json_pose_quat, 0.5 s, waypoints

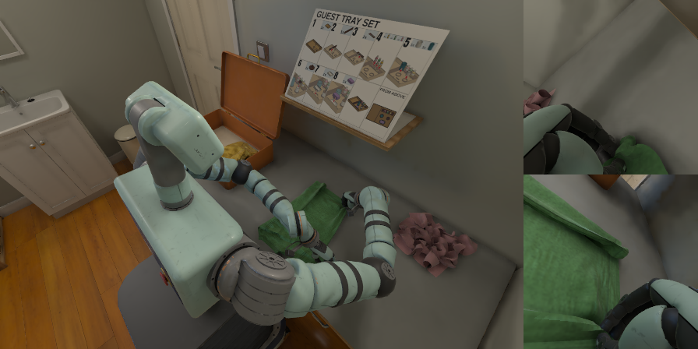R 583 -136 11, 0 0 -100, 47 89 0, 0, tips 14 37 99, 17 48 102, 4 51 102. L 328 -211 11, 0 0 -100, -44 90 0, 0, tips 14 -37 99, 17 -49 102, 3 -51 102. Base. Camera -21 -378 836, 42 55 -72, 75 -66 -7
{"right": {"position": [0.583, -0.136, 0.011], "rotation": [0.000, -0.239, -0.971, -0.001], "gripper": 0.000, "thumb": [0.014, 0.037, 0.099], "index": [0.017, 0.048, 0.102], "middle": [0.004, 0.051, 0.102]}, "left": {"position": [0.328, -0.211, 0.011], "rotation": [0.001, 0.225, -0.974, 0.001], "gripper": 0.000, "thumb": [0.014, -0.037, 0.099], "index": [0.017, -0.049, 0.102], "middle": [0.003, -0.051, 0.102]}, "base": [0.000, 0.000, 0.000]}

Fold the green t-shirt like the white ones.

{"right": {"position": [0.585, -0.131, 0.010], "thumb": [0.017, 0.062, 0.085], "index": [0.017, 0.028, 0.093], "middle": [0.004, 0.040, 0.099]}, "left": {"position": [0.325, -0.205, 0.010], "thumb": [0.017, -0.062, 0.085], "index": [0.017, -0.028, 0.093], "middle": [0.004, -0.039, 0.099]}}
